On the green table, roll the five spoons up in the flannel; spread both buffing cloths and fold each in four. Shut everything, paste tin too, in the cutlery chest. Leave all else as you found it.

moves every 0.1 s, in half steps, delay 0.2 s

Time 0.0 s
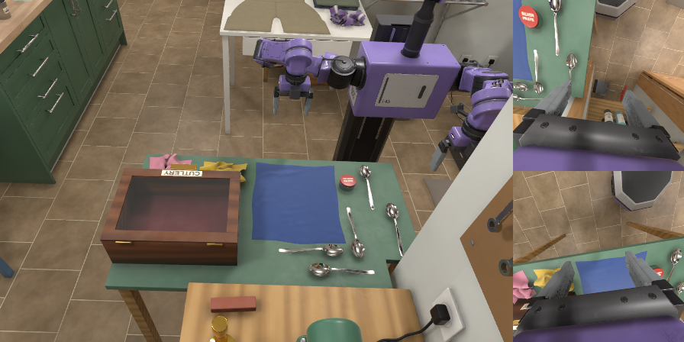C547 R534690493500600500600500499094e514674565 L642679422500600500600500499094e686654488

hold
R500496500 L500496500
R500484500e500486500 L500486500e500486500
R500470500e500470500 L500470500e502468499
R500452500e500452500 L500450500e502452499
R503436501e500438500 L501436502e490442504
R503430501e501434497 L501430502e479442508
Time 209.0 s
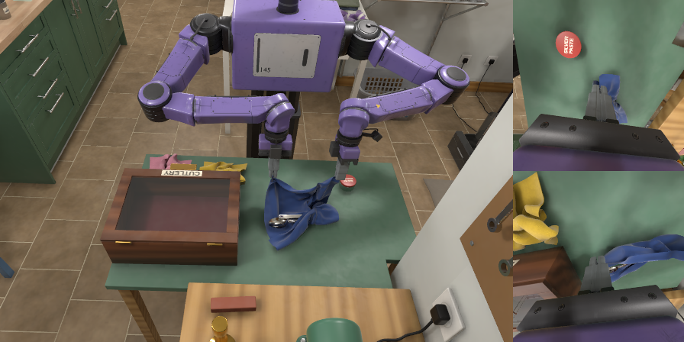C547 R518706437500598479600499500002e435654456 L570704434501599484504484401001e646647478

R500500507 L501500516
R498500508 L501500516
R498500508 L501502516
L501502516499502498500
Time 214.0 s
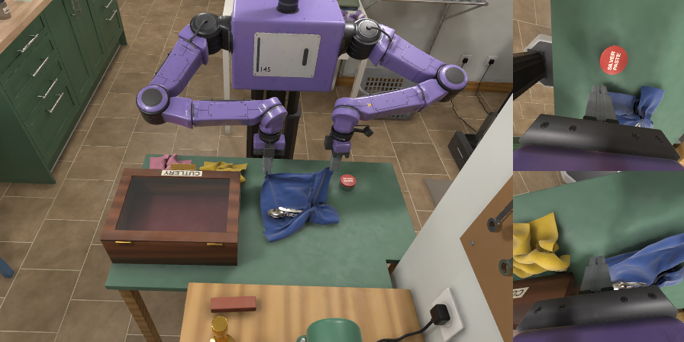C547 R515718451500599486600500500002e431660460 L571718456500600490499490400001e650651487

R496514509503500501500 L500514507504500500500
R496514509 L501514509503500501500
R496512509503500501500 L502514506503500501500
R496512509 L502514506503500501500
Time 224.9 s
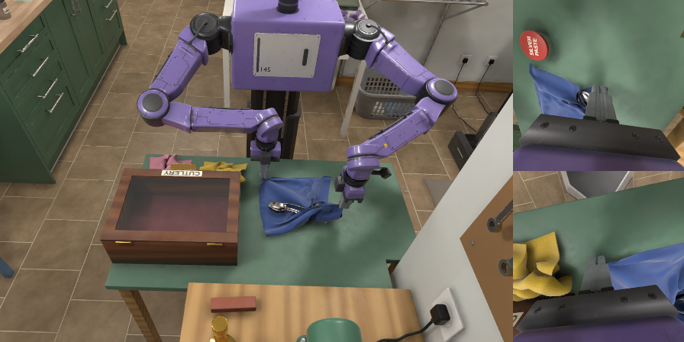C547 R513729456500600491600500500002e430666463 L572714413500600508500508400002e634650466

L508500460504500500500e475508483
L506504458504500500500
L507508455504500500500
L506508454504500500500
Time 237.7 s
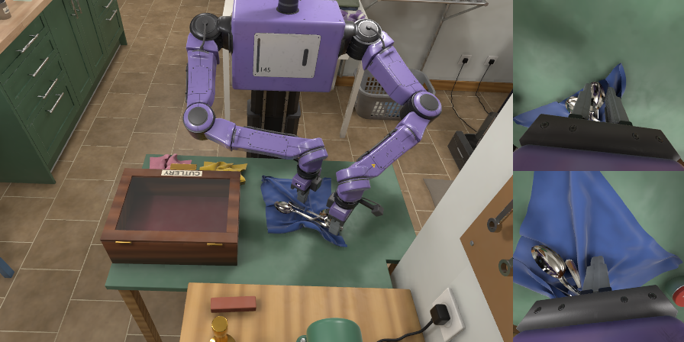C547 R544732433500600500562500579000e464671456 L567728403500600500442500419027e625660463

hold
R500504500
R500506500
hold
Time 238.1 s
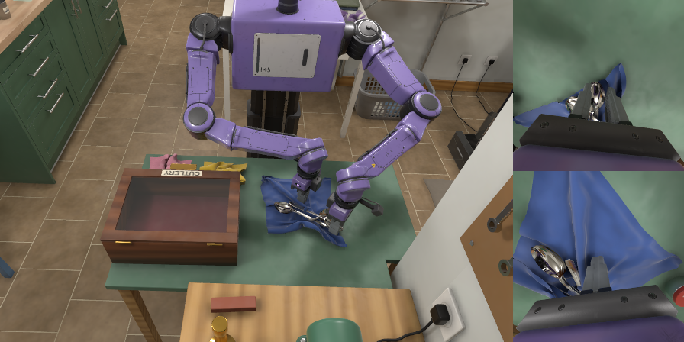C547 R544732433500600500562500579000e464671456 L567728403500600500442500419027e625660463

L500498500500500500518
L499498498
L499498498500500500517
L499502498
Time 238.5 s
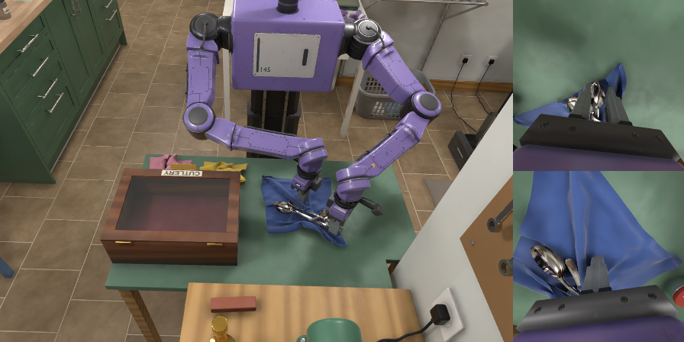C547 R544732433500600500562500579000e464671456 L567728403500600500442500419044e625660463

L499506498
L499510498
L500510500
L500512500
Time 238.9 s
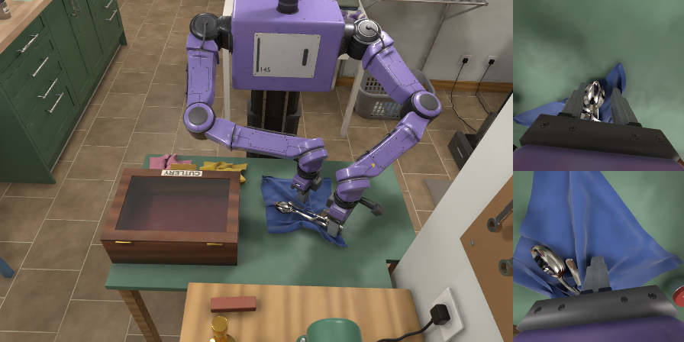C547 R544732433500600500562500579000e464671456 L567728403500600500442500419046e625660462

L502510499
L502510499
hold
L500504500
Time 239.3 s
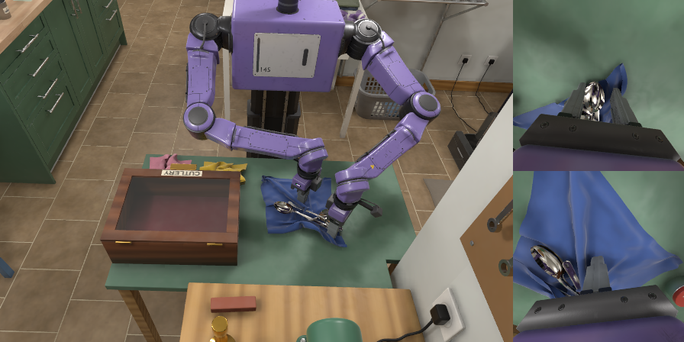C547 R544732433500600500562500579000e464671456 L567729403500600500442500419046e625661463

hold
hold
L500500500501500502493
hold
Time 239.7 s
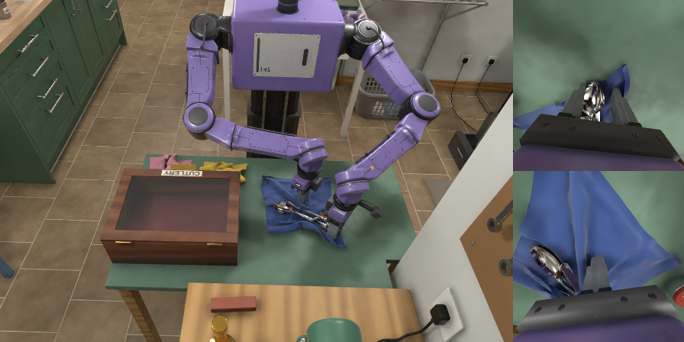C547 R544732433500600500562500579000e464671456 L567730403500600500442500419046e625661463

hold
L502500499500500500500
hold
L500502500500500500493
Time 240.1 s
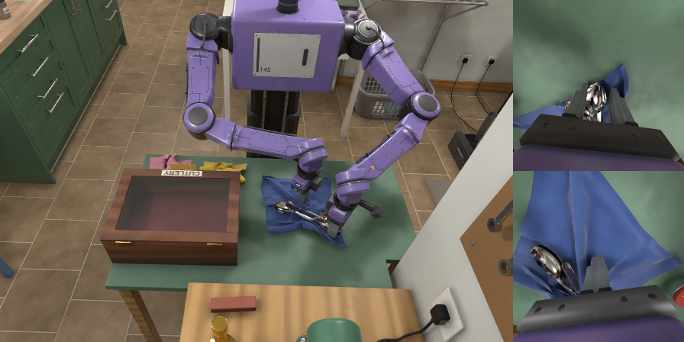C547 R544732433500600500562500579000e464671456 L567730403500600500442500419039e625661463

hold
hold
L499500498
L499500498500500500494
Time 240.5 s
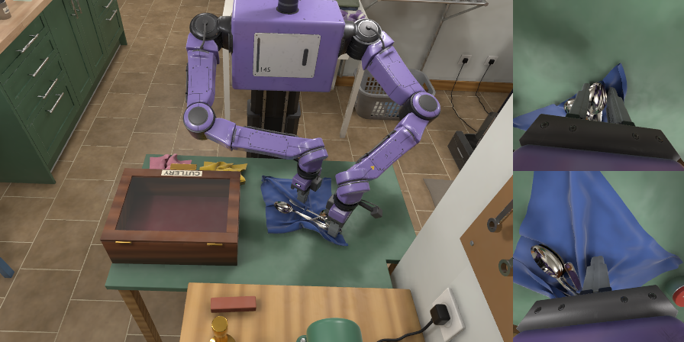C547 R544732433500600500562500579000e464671456 L567730403500600500442500419032e625661463

hold
L502500499500500500494
hold
L502500499500500500494
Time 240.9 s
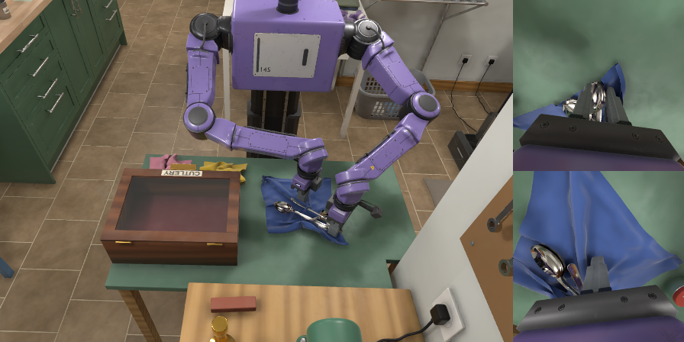C547 R544732433500600500562500579000e464671456 L567730403500600500442500419020e625661463

hold
L500500500500500500495
hold
L500504500500500500497
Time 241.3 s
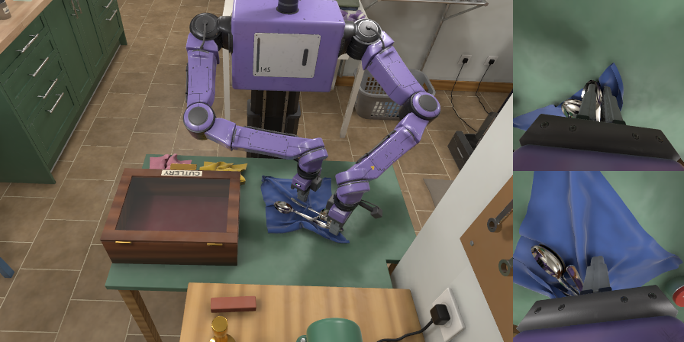C547 R544732433500600500562500579000e464671456 L567730403500600500442500419011e625660463

hold
L502508499500500500497
hold
hold
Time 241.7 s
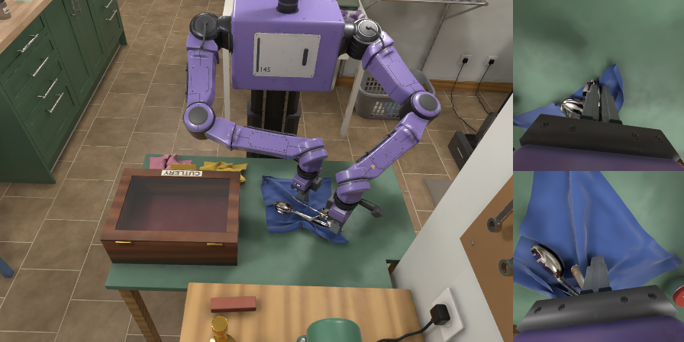C547 R544732433500600500562500579000e464671456 L567729403500600500442499419006e625660462

hold
R500508500 L504512502502500499497
L504512502502500499504
L504514502
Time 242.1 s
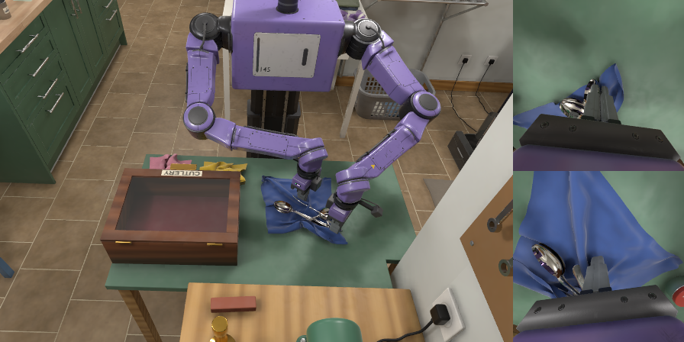C547 R544732433500600500562500579000e464671456 L567728403499600499442499418005e625660462

hold
R500506500
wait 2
R500508500
hold
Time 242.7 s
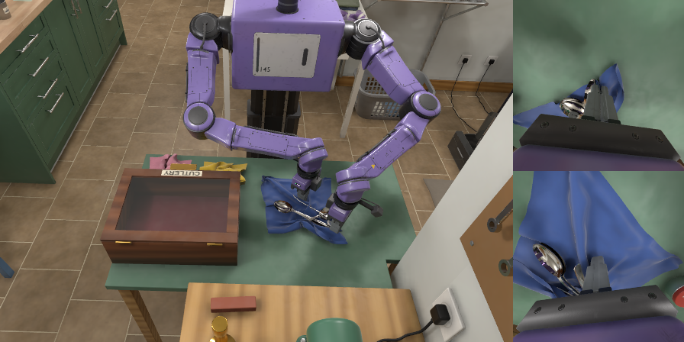C547 R544732433500600500562500579000e464671456 L567728403499600500442499418005e625660462

hold
R500506500
hold
hold
R500508500
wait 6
R500506500
hold
R500508500
hold
hold
hold
hold
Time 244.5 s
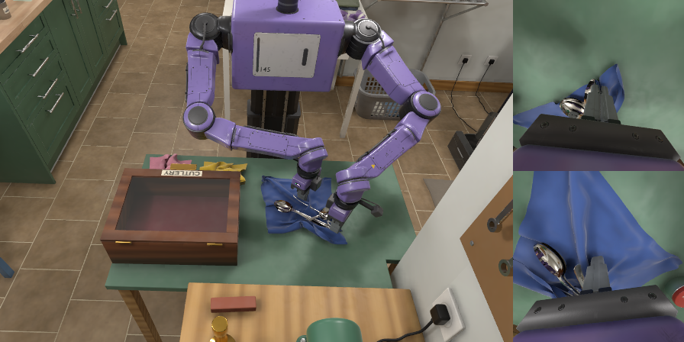C547 R544732433500600500562500579000e464671456 L567728403499600500442499418005e625660462

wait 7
L503512501
L504508500
L504504500
L504498500
R500506500 L504492500501502497500e501500502
L504486500
L503482498
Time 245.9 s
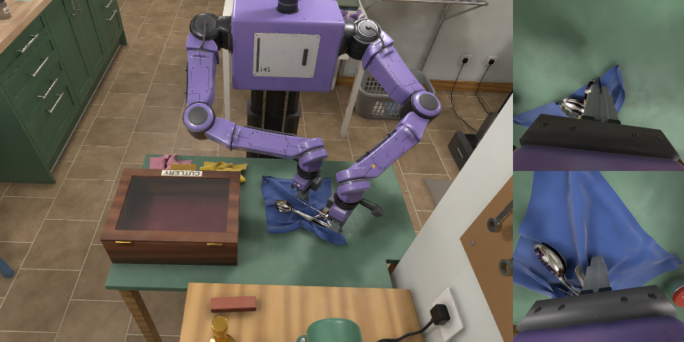C547 R544732433500600500562500579000e464671456 L567728403500600500442500419005e625660462

L502482499
L502484499
L502488499
hold
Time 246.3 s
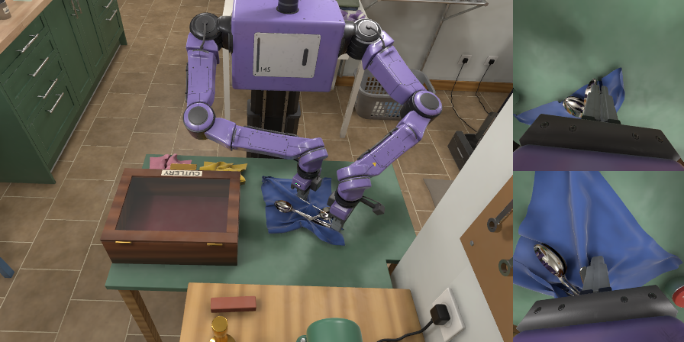C547 R544732433500600500562500579000e464671456 L568725403501600500442500419005e625659462

hold
hold
hold
hold
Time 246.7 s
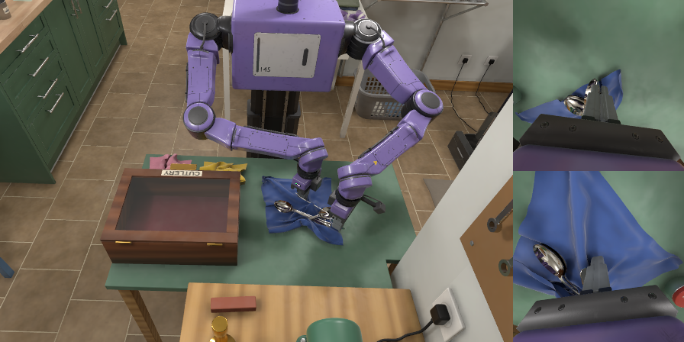C547 R544732433500600500562500579000e464671456 L568724403501600500442501419004e626658462

hold
L502500499
L505500497
L508500495
L510500494
L511502491
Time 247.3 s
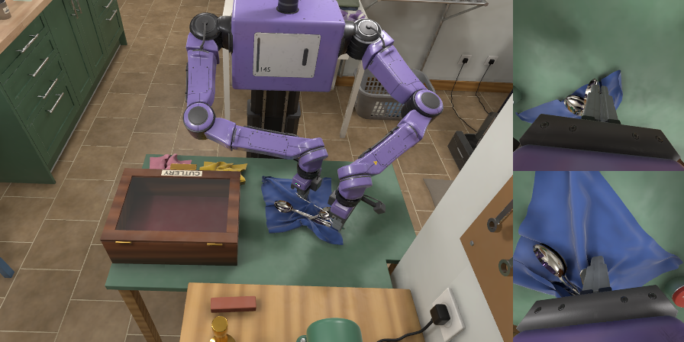C547 R544732433500600500562500579000e464671456 L568724403501600500442501419004e626658462

L511502491
L512502490
L511500491
L513500491
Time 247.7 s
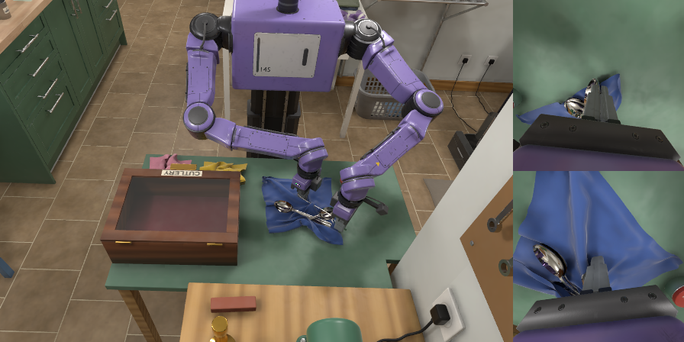C547 R544732433500600500562500579000e464671456 L570725401501600500442501419004e626658462

L512500492
L513502491
L512502490
L512502490501500502504
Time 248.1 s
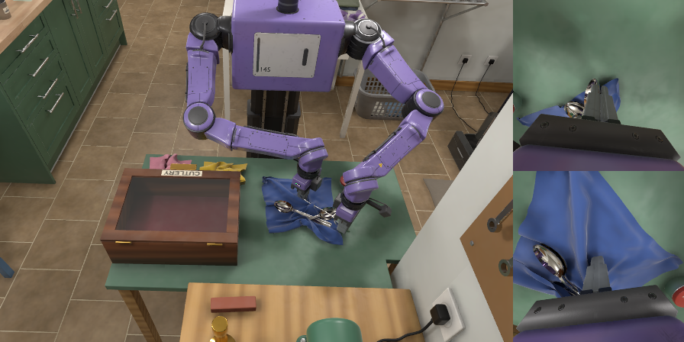C547 R544732433500600500562500579000e464671456 L572725400501600500442501419004e626658462

L511500491
L512500492
L512500492
L512502492e500510504
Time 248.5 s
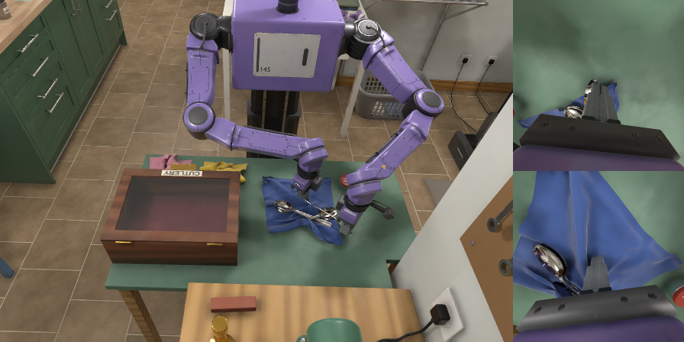C547 R544732433500600500562500579000e464671456 L573725399500600500442500419004e626658462

L509502492e499508503
L507502493
L506500494
hold
